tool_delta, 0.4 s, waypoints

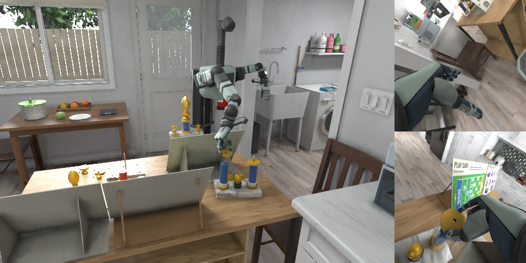R 135 499 1094, 20 94 -28, -78 -2 -62, 33, tips 13 7 105, 13 68 105, 5 38 53, -8 35 47. L 556 460 2079, 1 100 0, -15 0 99, 81, tips 13 10 103, 18 -89 104, 3 -90 105, -11 -90 102. Base. Camera 1507, 0 34 94, 100 -1 0

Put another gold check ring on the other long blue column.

R490500510501502500485t500513499i501488499m500500500r500500501 L501500500500500500500 B500500500
